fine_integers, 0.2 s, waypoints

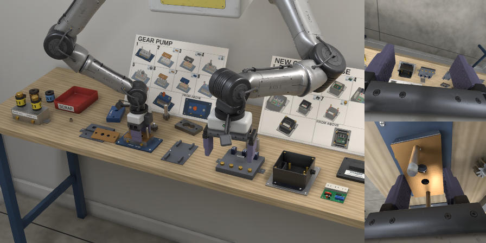R 22 -246 42, 0 0 -100, -99 12 0, 56. L 585 258 414, 0 0 -100, 0 -100 0, 94. Base. Camera 1737 584 1206, -80 -31 -51, -34 94 -4
2162,-24635,4204,-20791,23528,23,5565,58489,25764,41397,31414,2,4,9400,0,0,0

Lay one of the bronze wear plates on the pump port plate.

2161,-24645,4205,-20754,23487,125,7065,58493,25784,41409,31416,1,6,9400,1,10,1
